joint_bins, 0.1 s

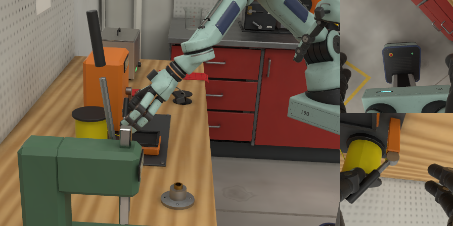R joints -3 47 -5 78 -88 43 -13, 849 -360 151, 57 -40 -72, 58 81 1, 100, tips 0 -63 177, 15 60 178, -15 60 178. L joints -37 20 -5 92 -44 95 98, 491 46 352, 0 0 -100, 0 -100 0, 152, tips 0 92 177, 15 -91 178, -15 -91 178. Torso joints 533. Camera 1707 712 699, -64 -67 -36, -73 68 4

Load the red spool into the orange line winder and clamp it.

127 132 130 116 134 134 116 167 128 129 127 128 128 128 128 128 128 128 128 128 128 128 128 128 255 128 128 128 128 128 128 128 128 128 128
